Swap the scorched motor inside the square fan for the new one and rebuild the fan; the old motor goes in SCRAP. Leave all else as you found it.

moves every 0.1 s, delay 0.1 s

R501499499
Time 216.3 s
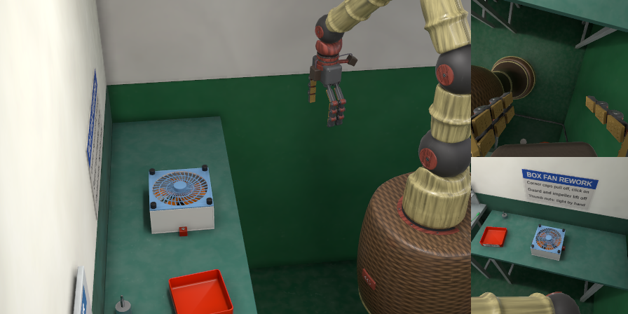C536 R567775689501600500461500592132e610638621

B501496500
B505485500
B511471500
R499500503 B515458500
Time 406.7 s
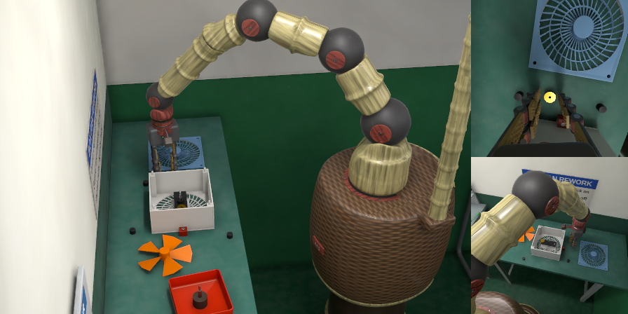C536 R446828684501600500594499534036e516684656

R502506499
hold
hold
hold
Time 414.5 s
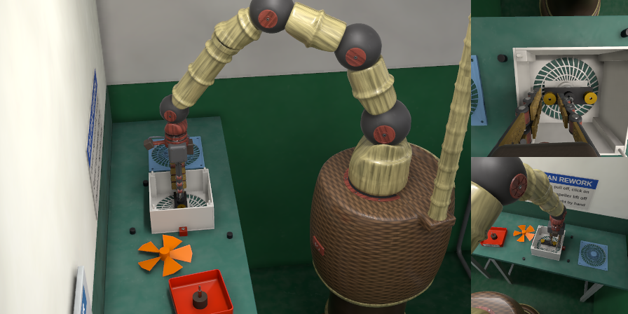C536 R459820657500600500534500406030e524669641

R502498499500441500500
R501498499500441500500
R502499500500441500500
R501498500500442500500
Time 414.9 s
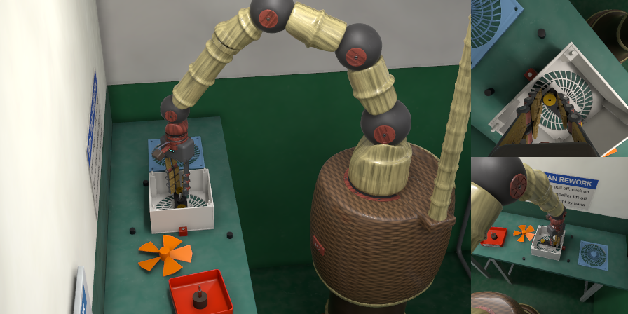C536 R459820656501600500592500462030e524669641

R501498500500442500488
R501498500500441500500
R501498499500448500500
R501498499500487500500
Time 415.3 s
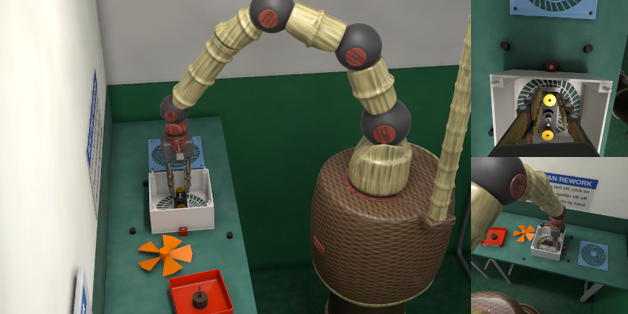C536 R459820656501600500592499539030e524669641

R501498499500530500500
R502498500500554500500
R501498500500559500500
R501498500500559500500
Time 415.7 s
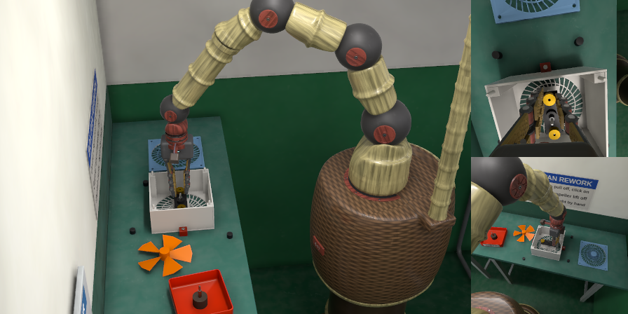C536 R459820656501600500598499483023e524669641

R501498500500558501494
R501498500500558500500
R501498500501559500500
R501498500501559500500
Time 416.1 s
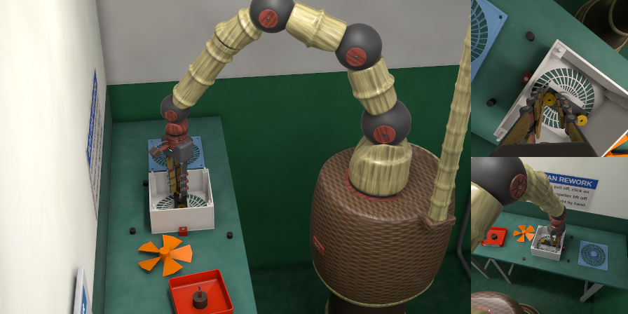C536 R459820656501600500554499416023e524669641

R501498500500555500510
R501498500500536500507
R501498500501515500500
hold
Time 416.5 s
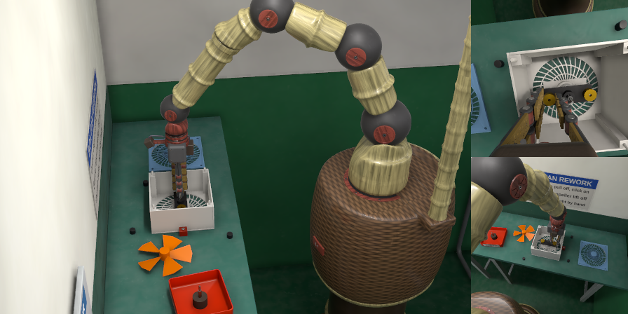C536 R459820656501600500504500400024e524670641

hold
hold
hold
hold
R501499499500477500500
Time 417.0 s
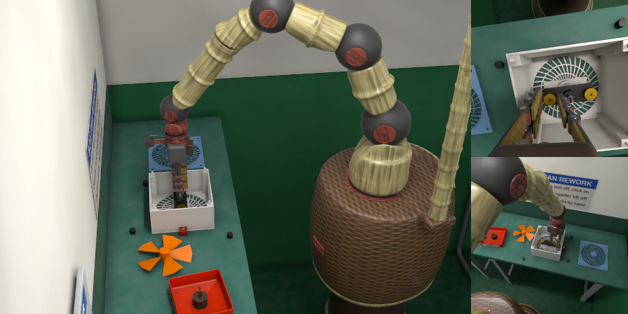C536 R459820656501600500504500400030e524669641

R501499499500454500500
R501498500500442500500
R501498500499441500500
R502498500499441500500
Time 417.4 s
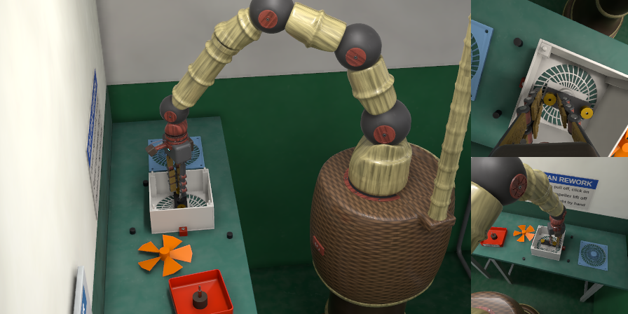C536 R459820656501600500569499427030e524670641

R502498499500441501500
R501498499500441501500
R501498499500441500489
R501498500500442500500
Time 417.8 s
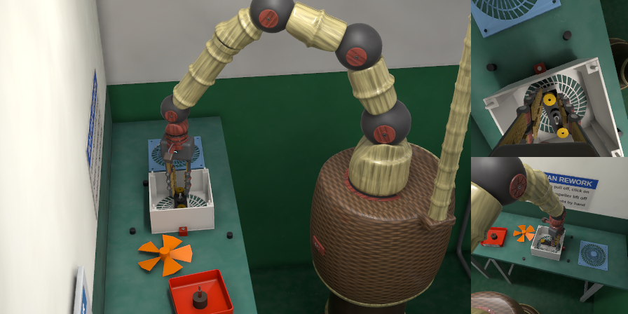C536 R459820656501600500600499502030e524669641

R501498500500449500500
R502498500500487500500
R502499500500529500500
R501499500500554500500
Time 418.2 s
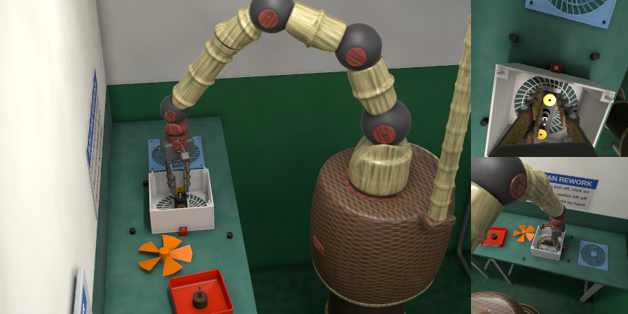C536 R459820656501600500597499524023e524669641

R500499499500559500500
R500498499500559500500
R500498499500559500494
R500498499501559500500
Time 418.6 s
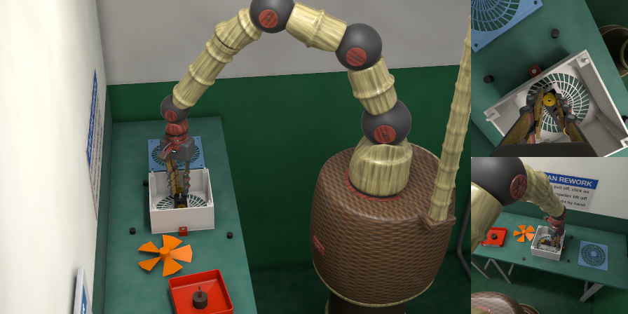C536 R459820656501600500583499444023e524670641

R500498500501558500500
R500499500500558500500
R500499500500555501510
R500499500500536501507
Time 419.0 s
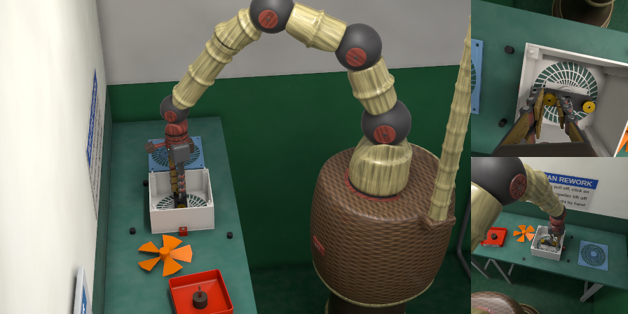C536 R459820656501600500517500401022e524670641

R500498500500511500500
R501498500500480500500
R501498500500456501500
R501498500500443501500
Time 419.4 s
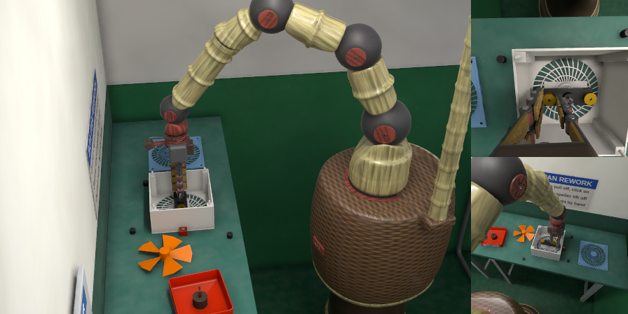C536 R459820656501600500533500406029e524670641

R502498500500441500500
R501498499500441500500
R501498499500441500500
R501498499500441500500
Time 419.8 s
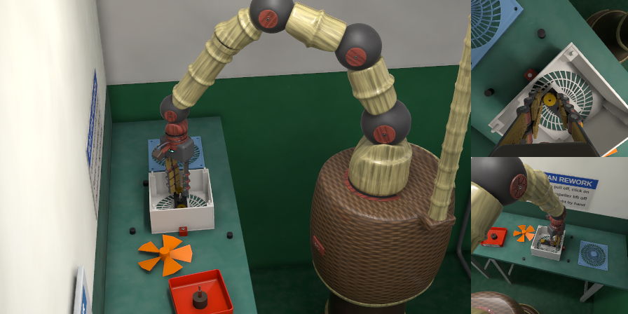C536 R459820656501600500592499461030e524670641

R502499500500441500489
R501498500500441500500
R501498500500449500500
R501498499500488500500
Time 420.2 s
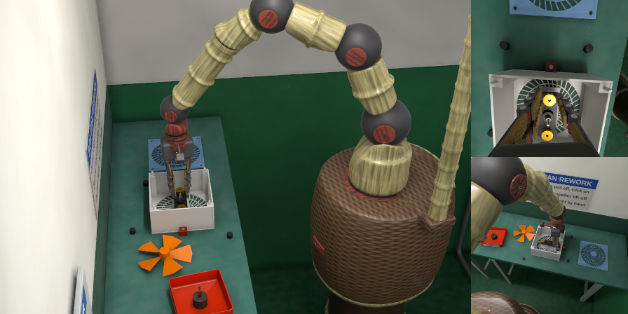C536 R459820656501600500592499539030e524670641

R502499499500530500500
R501499500500553500500
R500498500500558501500
R500498500500559501500
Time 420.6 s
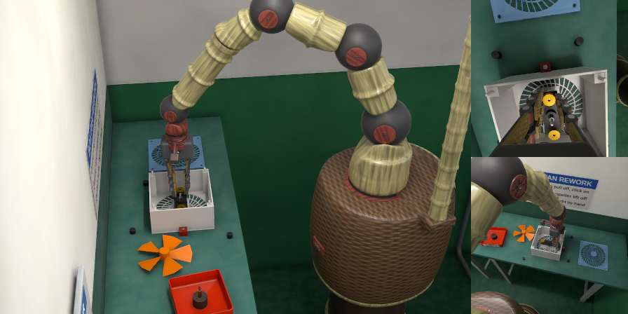C536 R459820656501600500599499483023e524670641

R500498500500559501494
R500498500500559500500
R500498500500559500500
R500498500501559500500
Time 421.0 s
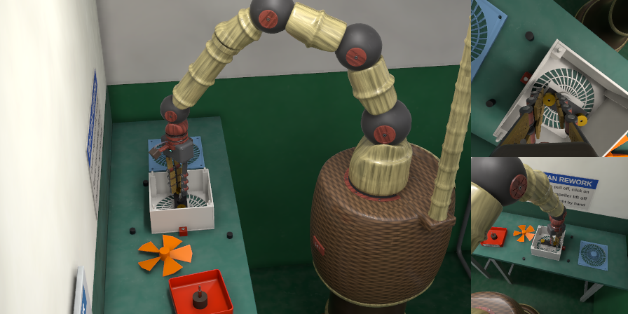C536 R459820656501600499554499416022e524670641

R500498500501555500510
R501498500501536500508
R501498500500511501500
R501498500500480501500
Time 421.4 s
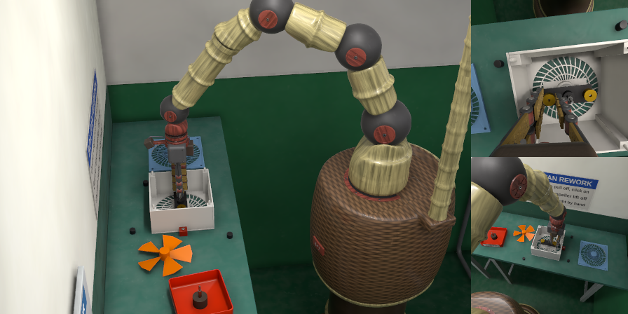C536 R459820656501600500506500400024e524670641

R501498500500456500500
R501498500501443500500
R501498499500441500500
R502498499500441500500
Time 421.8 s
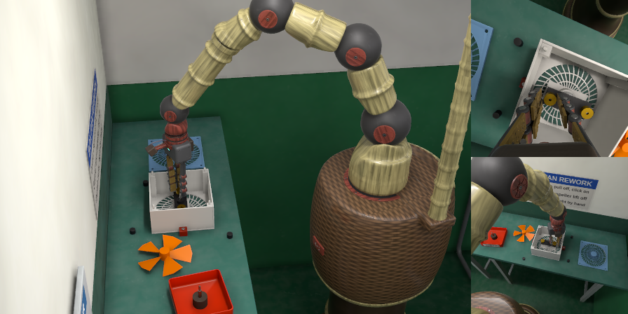C536 R459820656501600500569499427030e524670641

R502499500500441500500
R502499500500441501500
R501498500500442500488
R501498499500442500500
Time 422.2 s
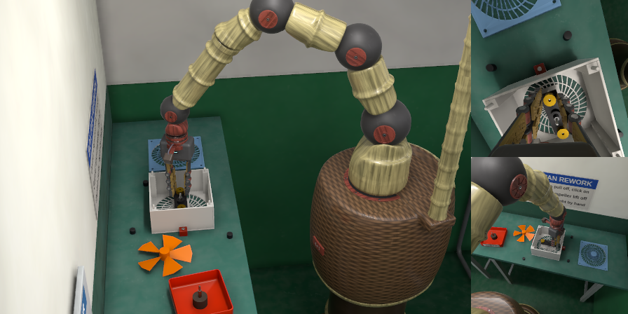C536 R459820656501600500600499502030e524670641

R501498499500445500500
R502499499500464500500
R501498500500485500500
hold
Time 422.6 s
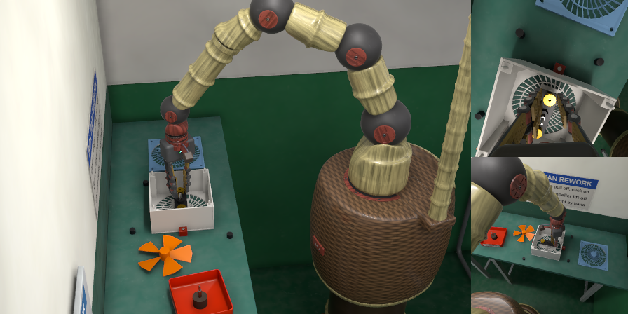C536 R459821656501600500585499552024e524670641

hold
hold
R500498500500501500494
hold
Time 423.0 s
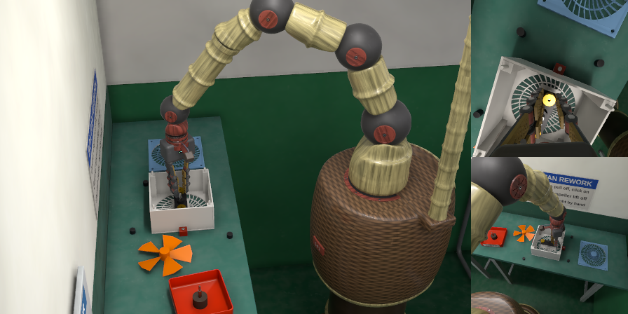C536 R459821656501600500585499552022e524670641

hold
R500498500500523501500
R500498500500546501500
R500498500500558501500
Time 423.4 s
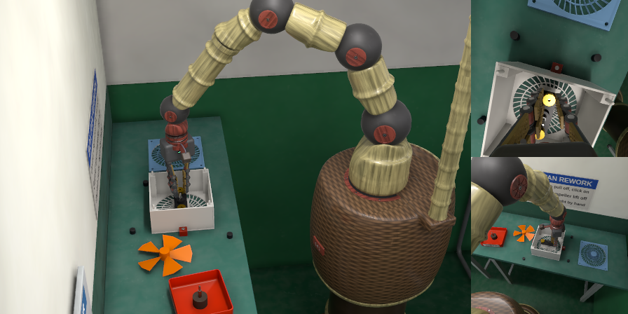C536 R459821656501600500597499524022e524670641

R500498500500559500500
R500498500500560500500
R500498500501560500500
R500498500501559500500
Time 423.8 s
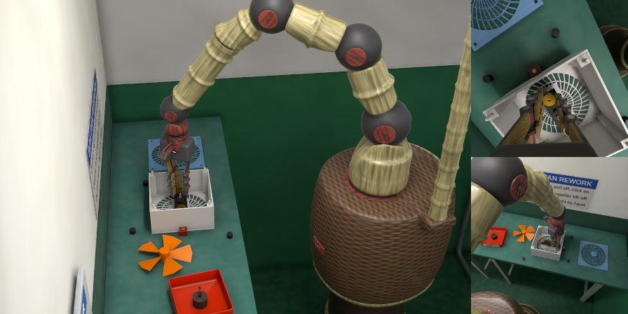C536 R459821656501600500583499445022e524670641

R500498500501559500500
R501498500500560500500
R501498500500556500510
R501498500500537500508
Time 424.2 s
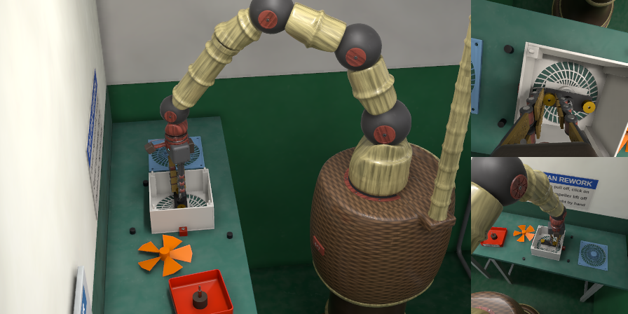C536 R459821656501600500518499402022e524670641

R501498500501512500500
R501498500501480500500
R501498500500456500500
R502498499499444500500
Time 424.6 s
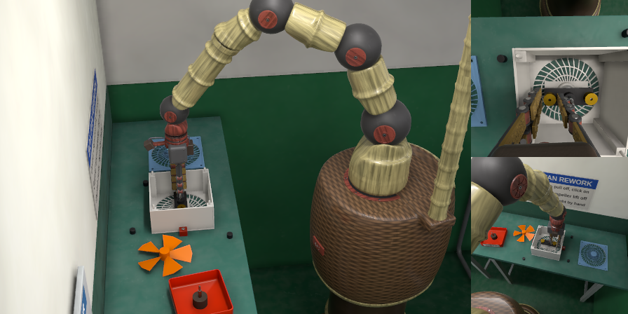C536 R459821656501600500534500406030e524670641

R502498499500442500500
R502498499500441501500
R501498500500441501500
R501498500500441500500
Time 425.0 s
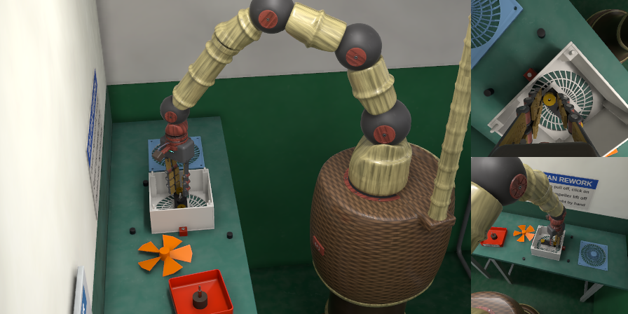C536 R459821656500600500592500461030e524670641

R501498500500441500488
R501499499500441500500
R501499500500449500500
R501498500500487500500
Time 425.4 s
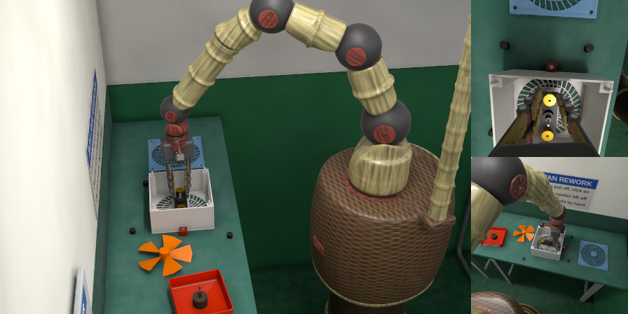C536 R459821656501600500592499539025e524670641

R501498500500530500500
R500498500500554500500
R500498500500559500500
R500498500500559500495
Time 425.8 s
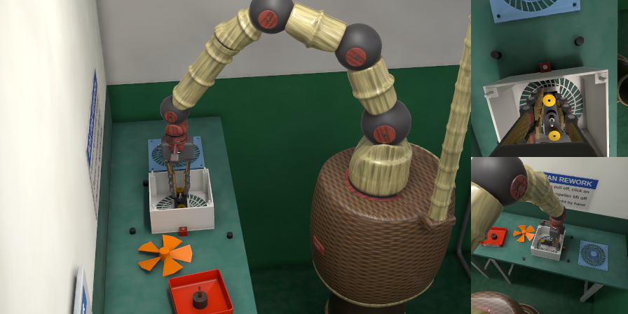C536 R459821656501600500599499483022e524670641

R500498500501559500500
R500498500501558500500
R500498500500558500500
R500498500500559501500
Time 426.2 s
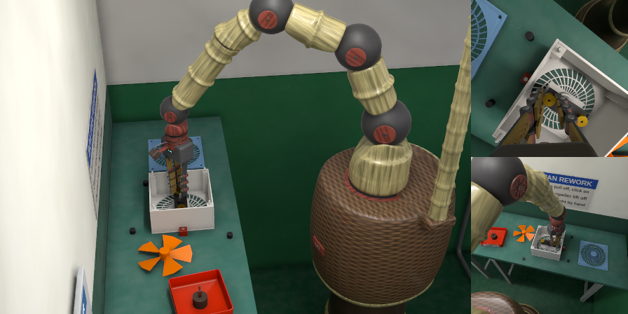C536 R459821656501600500554499416022e524670641

R501498500501556501510
R501498500501536500508
R501498500500511500500
R501498500500480500500
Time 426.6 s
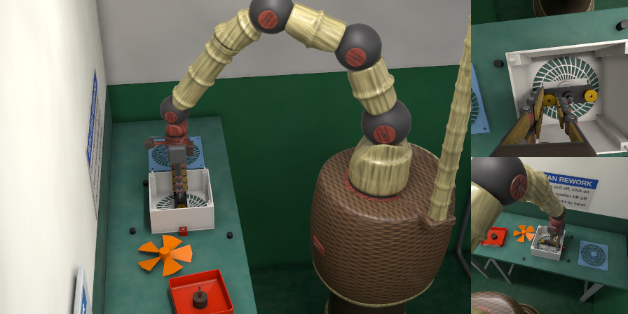C536 R459821656501600500506500400022e524670641

R501498500500456501500
R501498500500443501500
R502498499500441500500
R502498499500441500500
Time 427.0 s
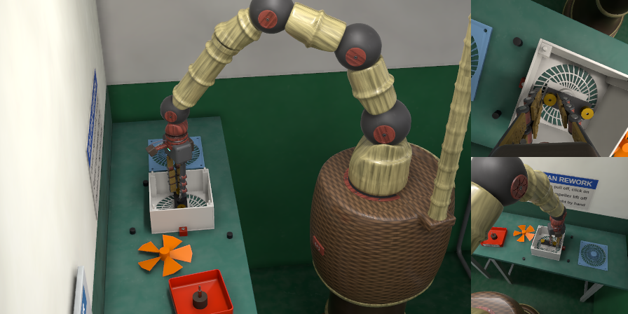C536 R459821656501600500569499427030e524670641

R501498499500441500500
R501498500500441500500
R501498500500442500488
R502498500500442500500
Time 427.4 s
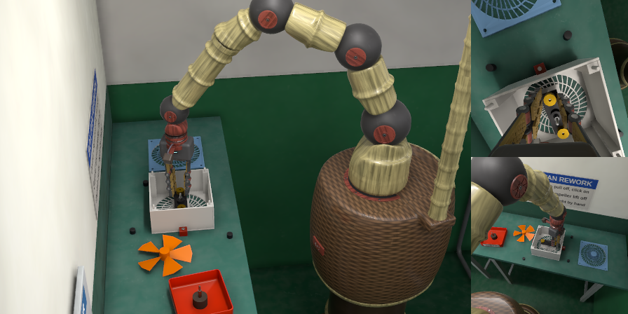C536 R459821656501600500600499502030e524670641

R502498500500449501500
R502498499500487500500
R501498499500529500500
R501499499500553500500
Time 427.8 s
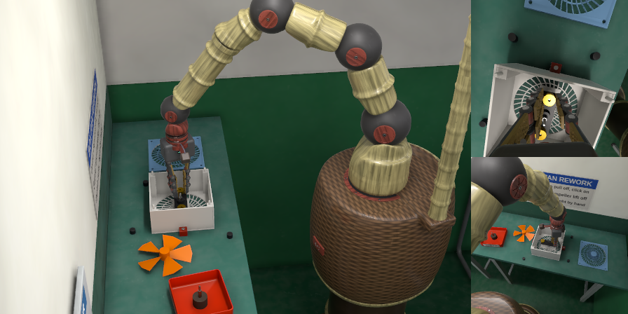C536 R459821656501600500597499524023e524670641

R501499500500559500500
R501499500500559500494
R501499500500559500500
R501499500500559500500
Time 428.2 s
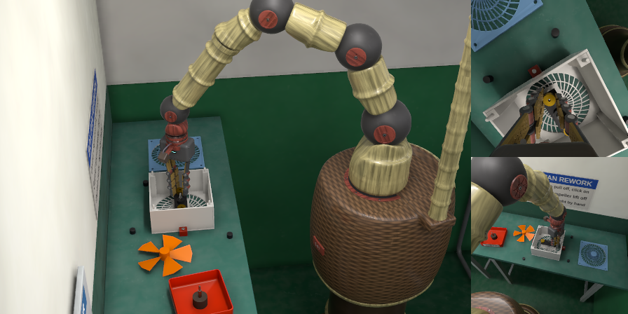C536 R459821656501600500583499445022e524670641

R501499500500559500500
R501499500500558500500
R501499500501555500510
R501499500501536500508
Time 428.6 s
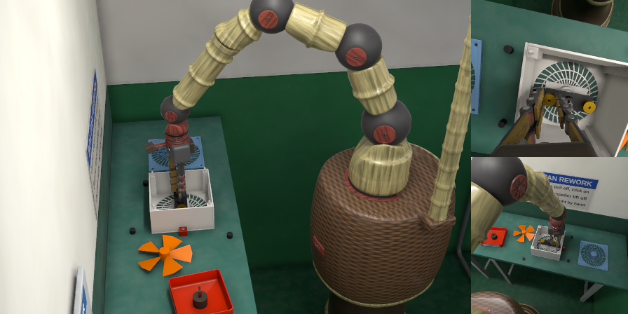C536 R459821656501600500517500401022e524670641

R501499500500515500500
hold
R501498500
hold
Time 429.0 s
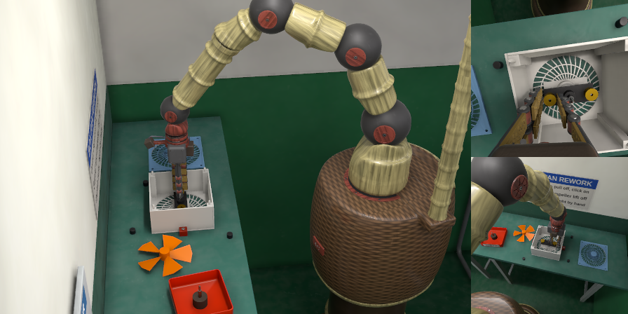C536 R459821657501600500504500400030e524670641

hold
hold
hold
R501498499500477500500
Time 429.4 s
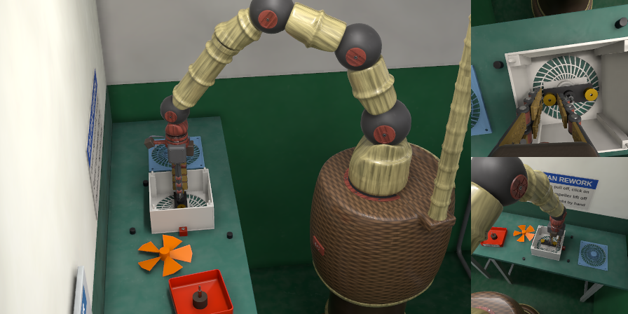C536 R459821656501600500504500400030e524670641

R501497499500454500500
R501497500500442500500
R502498500500441500500
R502498500500441501500
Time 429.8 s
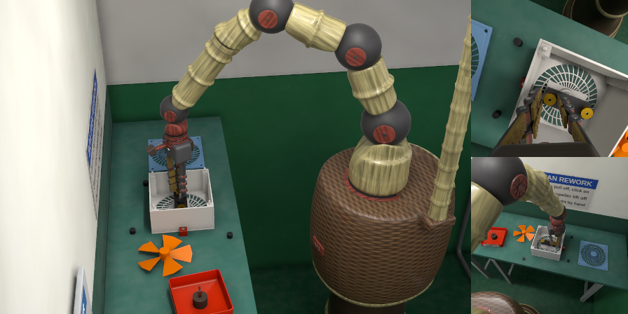C536 R459820656501600500569499428030e524670641

R501498499500442501500
R501498499500442500500
R501499499500441500488
R501498500500441500500
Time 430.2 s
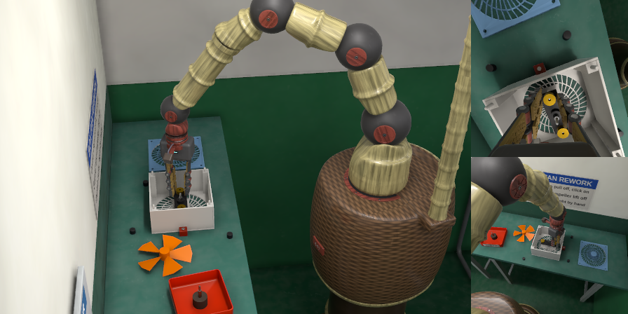C536 R459821656501600500600499502030e524670641

R501498500500449500500
R501498500500487500500
R502499500500529500500
R501498499500554500500
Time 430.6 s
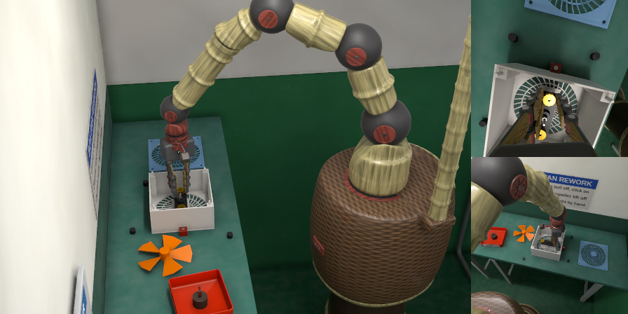C536 R459820656501600500597499524023e524670641

R500498499500559500500
R500498499500559500494
R500498500500559500500
R500498500501559500500
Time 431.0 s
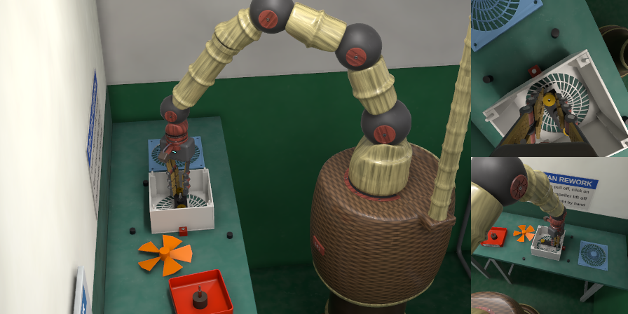C536 R459821656501600499583499445022e524670641

R500498500501559500500
R500498500501559500500
R500498500500555501510
R500498500500536501508
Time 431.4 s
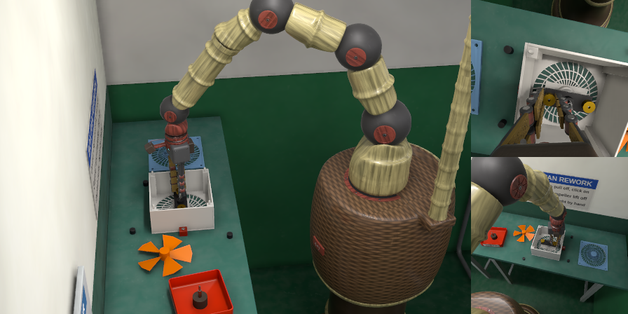C536 R459821656501600500517499401022e524670641

R501498500501511501500
R501498500501480500500
R501498500500456500500
R500498500500443500500
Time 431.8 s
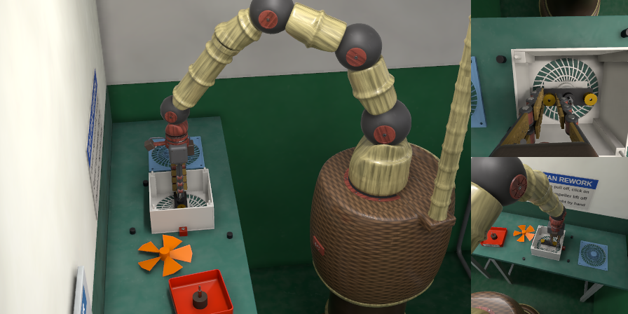C536 R459821656501600500533500406030e524670641

R502498500500441501500
R502498499500441501500
R502498499500441500500
R501498500500441500500
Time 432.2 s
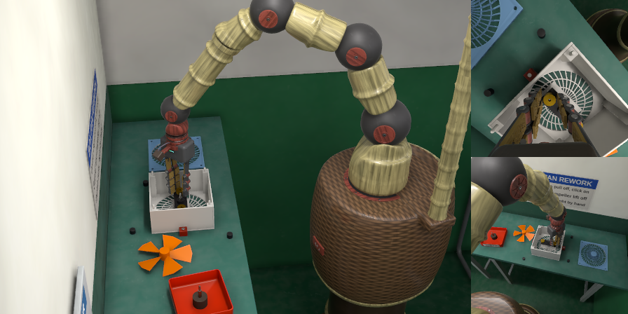C536 R459820656500600500592500461030e524670641

R501499500500441500488
R501499500500442500500
R501498499500449500500
R501498499500487500500
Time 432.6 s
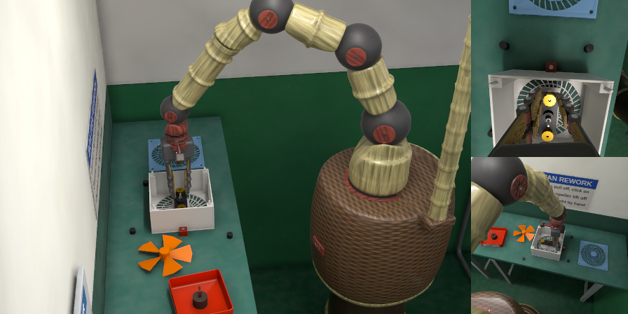C536 R459821656501600500592499539030e524670641

R502498500500529500500
R502498500500554500500
R501498500500559500500
R501498500500559500500
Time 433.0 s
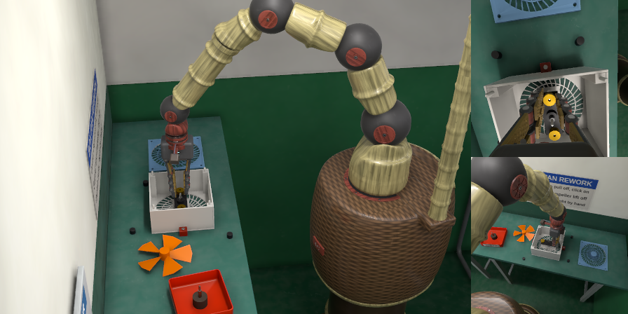C536 R459821656501600500598499483023e524670641

R501498500500558500494
R501498500500559500500
R501498500500559500500
R501498500500559500500
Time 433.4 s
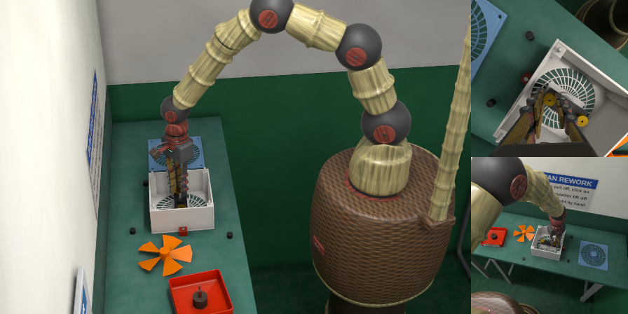C536 R459821656500600500554499416022e524670641

R501498500500555500510
R501498500500536500507
R501498500500511500500
R501498500500479500500
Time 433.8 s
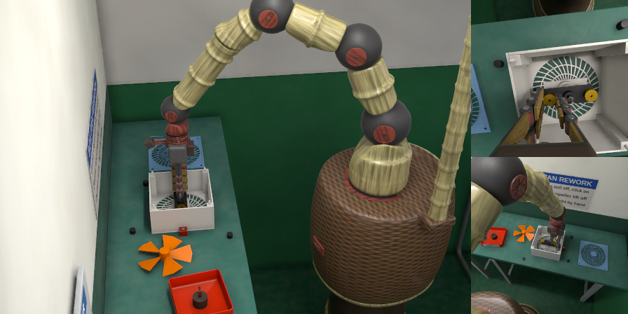C536 R459821656500600500505500400022e524670641

R501498500500455500500
R501498499500443500500
R501498499500441500500
R501498499500441500500
